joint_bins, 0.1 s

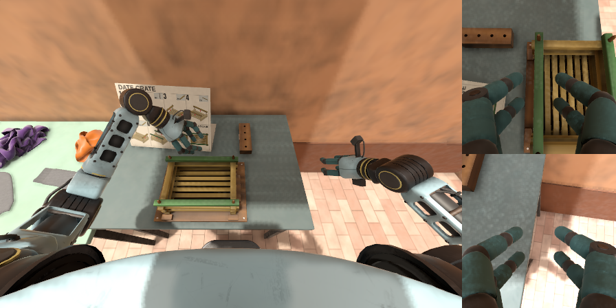R joints -49 58 31 135 50 -56 108, 400 -359 985, 56 9 -82, 15 -99 0, 38, tips 19 -27 131, 19 27 131, -19 28 131, -19 -27 131. L joints 29 32 -23 104 73 -96 38, 464 125 1023, -1 -56 -83, -100 0 1, 38, tips 19 27 131, 19 -27 131, -19 -27 131, -19 27 131. Torso joints 801. Base. Head 0 57. Camera 122 -1 1487, 54 0 -84, 0 -100 0

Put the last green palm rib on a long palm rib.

128 128 128 128 128 128 128 86 128 128 128 128 128 128 128 128 128 128 128 128 121 132 133 134 127 131 134 87 128 128 128 128 128 128 128 128 128 128 128 128 128 128 128 128 128 128
